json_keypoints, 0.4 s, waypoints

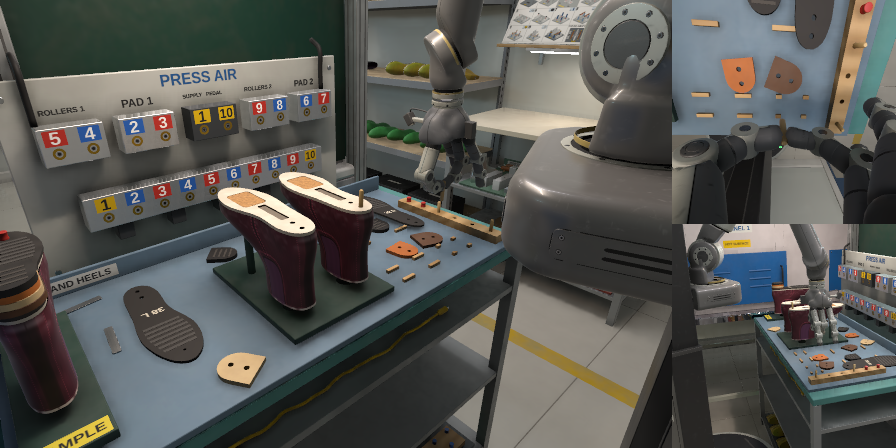R 355 -310 154, -2 -6 -100, -34 -94 6, 1, tips 0 -13 157, 30 94 176, 0 11 159, -30 95 176. Base. Camera 108 547 479, 47 -78 -42, -86 -51 -2
{"arm": {"points": [356.4, -303.0, 273.9, 358.1, -300.2, 153.5, 350.9, -320.3, 154.8], "thumb": [0.0, -13.5, 156.8], "index": [30.3, 94.5, 176.4], "middle": [0.0, 11.2, 158.6], "ring": [-30.3, 94.6, 176.2]}, "base": [0.0, 0.0, 0.000]}

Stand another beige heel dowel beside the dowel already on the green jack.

{"arm": {"points": [408.9, -175.6, 335.2, 409.9, -172.8, 214.8, 403.2, -191.6, 216.0], "thumb": [0.0, 0.8, 147.5], "index": [30.3, 94.5, 176.3], "middle": [0.0, -12.1, 142.4], "ring": [-30.3, 95.0, 176.7]}, "base": [-0.1, 0.0, 0.000]}
